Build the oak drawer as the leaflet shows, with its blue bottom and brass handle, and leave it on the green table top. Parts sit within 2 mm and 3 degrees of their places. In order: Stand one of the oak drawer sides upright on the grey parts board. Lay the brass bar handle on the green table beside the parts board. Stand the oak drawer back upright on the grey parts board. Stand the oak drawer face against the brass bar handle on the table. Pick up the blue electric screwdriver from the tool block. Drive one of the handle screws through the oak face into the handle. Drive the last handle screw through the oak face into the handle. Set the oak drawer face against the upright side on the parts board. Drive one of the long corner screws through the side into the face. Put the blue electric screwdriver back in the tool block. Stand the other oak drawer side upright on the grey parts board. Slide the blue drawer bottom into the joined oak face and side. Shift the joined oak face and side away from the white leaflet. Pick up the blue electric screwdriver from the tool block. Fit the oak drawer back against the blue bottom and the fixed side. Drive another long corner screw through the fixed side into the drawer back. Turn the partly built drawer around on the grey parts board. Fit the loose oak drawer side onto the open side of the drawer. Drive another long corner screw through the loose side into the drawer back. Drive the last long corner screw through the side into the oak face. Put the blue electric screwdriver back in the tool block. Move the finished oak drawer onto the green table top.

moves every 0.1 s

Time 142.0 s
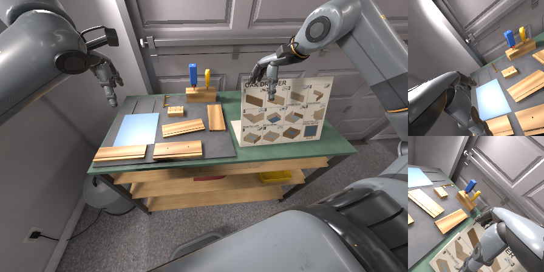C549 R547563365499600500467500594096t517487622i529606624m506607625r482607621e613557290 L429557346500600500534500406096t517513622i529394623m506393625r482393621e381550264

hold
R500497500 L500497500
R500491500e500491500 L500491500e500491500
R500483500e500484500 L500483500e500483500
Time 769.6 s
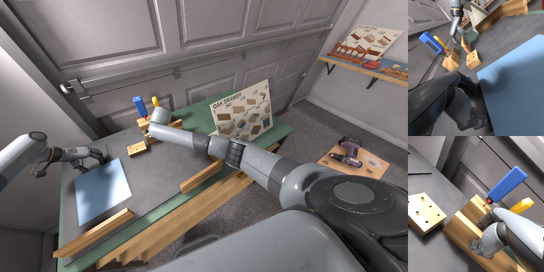C549 R433641383499600506439495579008t517534623i525559625m506558625r487557621e527594317 L359651336500600501427500431050t517486624i527420625m506420625r484419621e378575248

L500505500
L501505500
L501505500
L500506499
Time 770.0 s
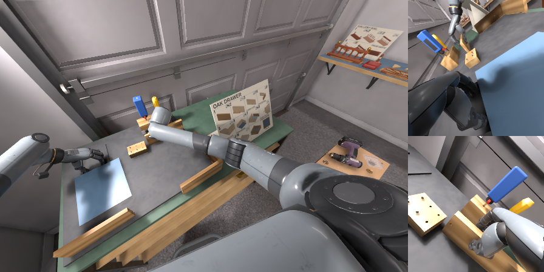C549 R433641383499600506439494579008t517534623i525559625m506558625r487557621e527594317 L359653336500600501427500431050t517486624i527420625m506420625r484419621e378576249

L500500500
hold
L499500500
hold
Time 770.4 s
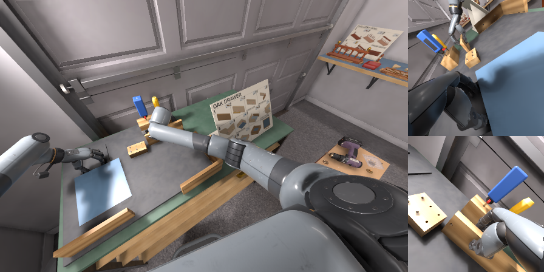C549 R433641383499600506439495579008t517534623i525559625m506558625r487557621e527595317 L359653336500600500427500431050t517487624i527420625m506420625r484419621e378576249

hold
hold
R500500500 L501500499
L501501498
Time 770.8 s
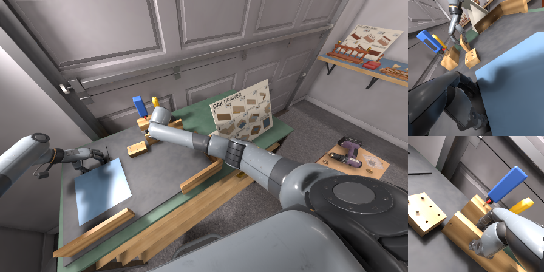C549 R433641383499600506439494579008t517534623i525559625m506558625r487557621e527595317 L359653336500600500427500431050t517486624i527420625m506420625r484419621e378576249

L503501496
R500500499t504533485i498478490m500489495r500494497 L505501493t501501500
Rt501512496i499492497m500496498r500498499 L507501490
Rt500499500i500501500m500501500r500501500 L508501488
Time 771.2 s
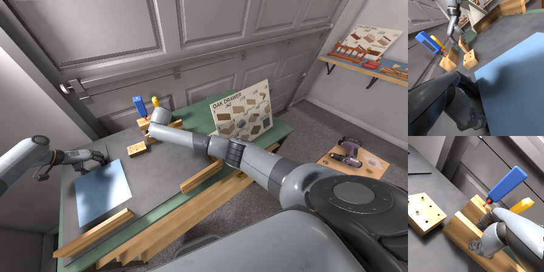C549 R433641383499600506439494579009t517533623i525559625m506558625r487557621e527595317 L361653334500600500427500431050t516487624i527420625m506420625r484419621e376576245

Rt500499500 L509501487
Rt500499500i500502500m500502500r500502500 L509501487
Rt500499500i500502500m500502500r500503500 L509501487
R500499500t500496500i501505500m500506500r499506500 L509501487
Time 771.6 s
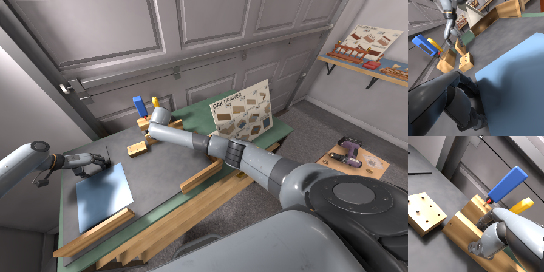C549 R433641383499600506439494579013t517531624i525561625m506560625r486559621e527595317 L364653329499600501427500431050t516487624i527420625m506420625r484419621e374574237

R500495500t500490500i501512500m500510500r499511500 L509501487
R500489500t500490500i501512500m500511500r499511500 L508501488
R500478500i501507500r499509500 L505500492t502500500
R500470500 L502498497i500501500
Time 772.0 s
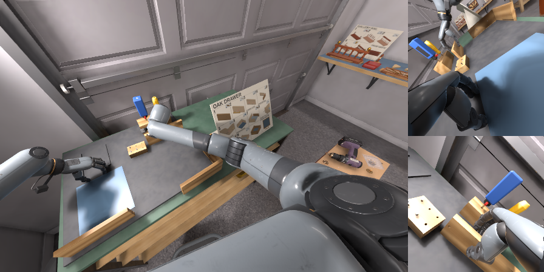C549 R433636383499600506439494579035t517521624i526573625m506572625r485571621e527594318 L368653324500600500427500431050t517487624i527420625m506420625r484419621e373573232

R500471501t500499500 L500492502
R501477501 L498485503
R500486500 L498482503t499500500
L499485501e498490497
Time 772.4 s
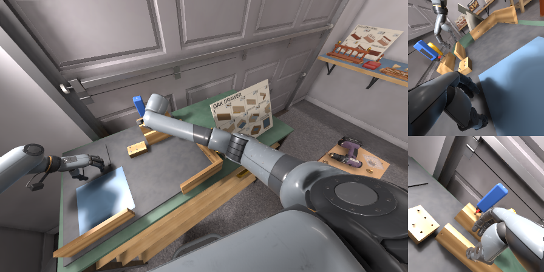C549 R433626384499600506439494579037t517520624i526573625m506573625r485574621e528591319 L367648325500600500427500431050t518487624i527421625m506420625r484419621e372571231

R500499499 L500492500e498491500
R500500500 L500497500e499495500
Le500500500
hold
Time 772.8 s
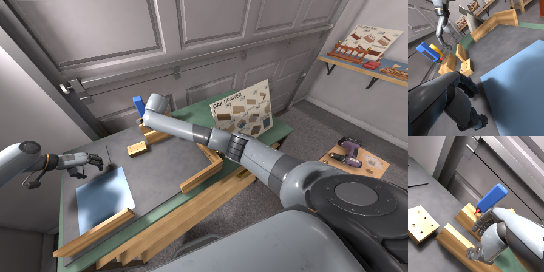C549 R433626383499600506439494579037t517520624i526573625m506573625r485574621e528591320 L367646325500600500427500431050t517487624i527421625m506420625r484419621e372569231

hold
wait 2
R500501499
hold
hold
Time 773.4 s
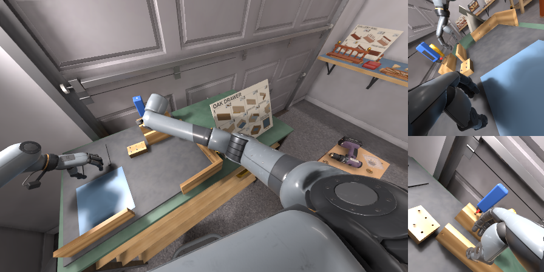C549 R433626383499600506439494579037t517520624i526573625m506573625r485574621e528591319 L367646325500600500427500431050t517487624i527421625m506420625r484419621e372569231

hold
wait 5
R502497500500499500500t500499500i500502500m500502500r500502500 L500499497500496501500t500505500i501495500m500495500r500495500
R505494500500497500500 L500498494499493502500t500510500i501489500m500489500r499490500
R513493498499493500500 L499496490498488503500t500515500i501484500m500485500r499485500
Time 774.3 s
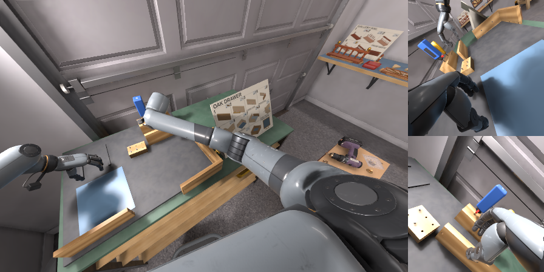C549 R434625383499600506436494577039t517519624i526575625m506574625r485575621e529591320 L367645323498600499433498426064t517493624i527413625m506413625r484412621e371567229

R522494495499488500500t500499500 L499494487497484503500t500515500i501485500m500485500r499486500
R533497493499482500500 L500493483497482503500r499490500
R541500491499477500500 L500491481497480504500t500505500
R544501488500474500500e552500501 L499489480498480504500i500499500
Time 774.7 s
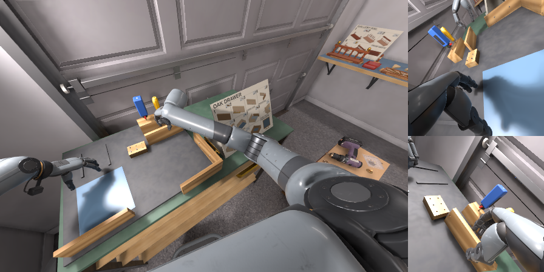C549 R448624380497600505417495555040t517519624i526575625m506575625r485575621e544593321 L366642316493600493456491411089t517506624i528401625m506401625r483400621e370558220

R544501485501473500500 L499488479498481503500
R544501483502473499500 L498487477498481502500
R543501480503473498500 L497486476499481502500
R542500478504473498500 L497486475500481502500
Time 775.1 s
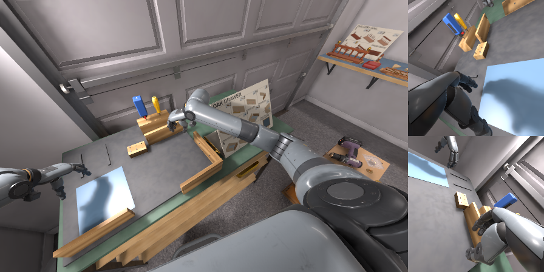C549 R467624372496599510402494519040t517519624i526575625m506575625r485575621e565591319 L365636306492599490483488402090t517506624i528400625m506400625r483400621e371546210

R543501476503473497500 L497486475500482501500
R543501475502473497500 L498488476500483500500
R542503476500473496500 L497490477501483500500
R542505477498473496500 L497492478501483499500
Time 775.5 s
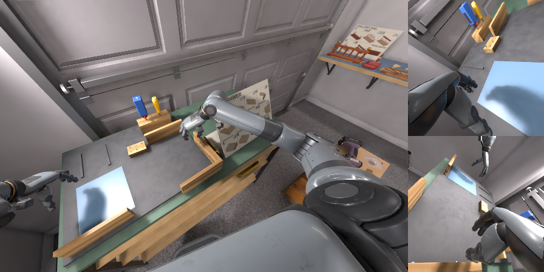C549 R485625362496599512402499479040t517519624i526575625m506575625r485575621e581587315 L364631295494599489509489401089t517506624i528400625m506400625r483400621e375533203

R542506478496474496500 L498494481501484499500
R540507482494476496500 L499498483502485499500
R535507485492478497500 L499500484502486499500
R526506490493484498500 L500503486503486499500
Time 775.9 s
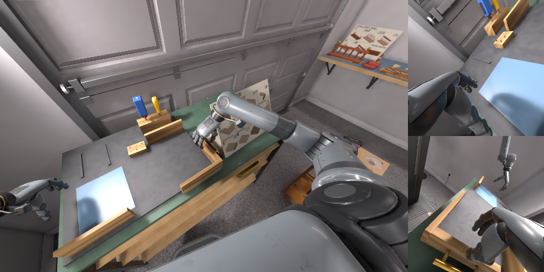C549 R500628354497600504415500448040t517519624i526575625m506575625r485575621e588583312 L364630288497600491530492405089t517506624i528400625m506400625r483400621e379524201

R517504494494490498500 L500507488503485499500
R509503498496495498500 L500511489503484499500
R503501499499498499500 L500515491504483499500
L501520493504482500500
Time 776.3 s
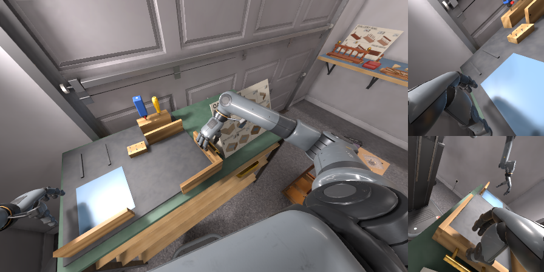C549 R504629353499600500419499442040t517519624i526575625m506575625r485575621e588583312 L364634284499600495549496413089t517506624i528400625m506400625r483400621e379525199

L502523494504483500500
L502523496504487500500
L501522498503491500500
L501517499
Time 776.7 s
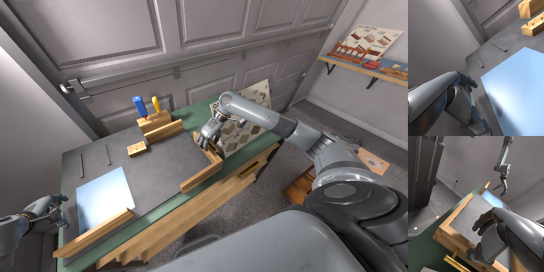C549 R504629353499600500419499442040t517519624i526575625m506575625r485575621e588583312 L365645283500600500566500425089t517506624i528400625m506400625r483400621e376533201

L501511499
L500505499
hold
hold
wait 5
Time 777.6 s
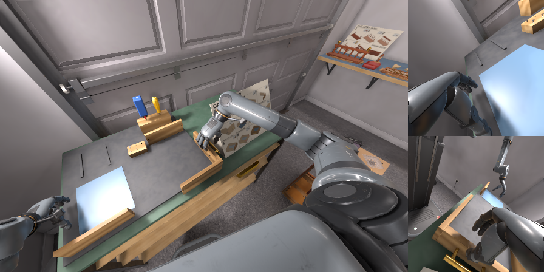C549 R504629353499600500418499442040t517519624i526575625m506575625r485575621e588583312 L365647282500600500566500425089t517506624i528400625m506400625r483400621e375535202

hold
L501502501
L501504502
L501506502
L501506501500499500500
